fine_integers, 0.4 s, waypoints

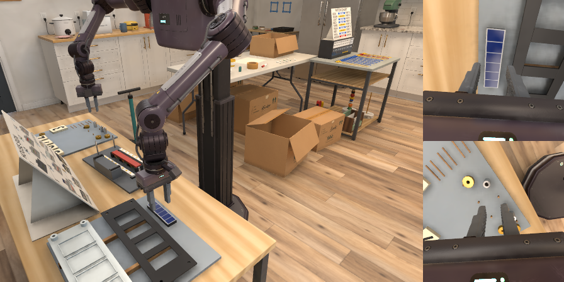R 288 -453 117, 0 0 -100, -82 58 0, 23. L 498 299 60, 0 0 -100, 99 -13 0, 42. Base. Camera 913 873 618, -67 -59 -46, -66 76 -1
28813,-45337,11715,-14427,27866,30,2318,49832,29874,5962,23616,20654,-37,4176,0,0,0

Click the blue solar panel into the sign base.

28813,-45353,11711,-14459,27868,54,2408,49752,29759,2508,23613,20651,-40,4176,-19,-15,-4
